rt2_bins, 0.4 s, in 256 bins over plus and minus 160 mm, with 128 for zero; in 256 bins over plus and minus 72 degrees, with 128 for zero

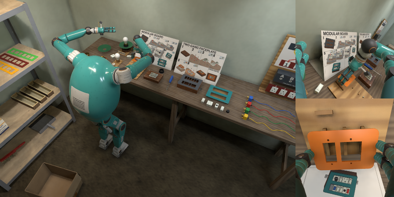R 566 -24 897, 1 0 -100, -4 100 0, 105, tips 0 -63 146, 12 59 147, -12 59 147. L 533 214 1163, 64 -76 -7, -70 -62 35, 126, tips 0 75 145, 12 -74 147, -12 -74 147. Base. Camera -862 -991 2171, 58 35 -73, 51 -86 0

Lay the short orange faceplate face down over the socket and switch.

0 106 74 135 128 128 128 73 128 128 128 128 128 128 128 128 128 128 128 128 128 128 128 0 128 128 128 128 128 128 128 128 128 128 128 128
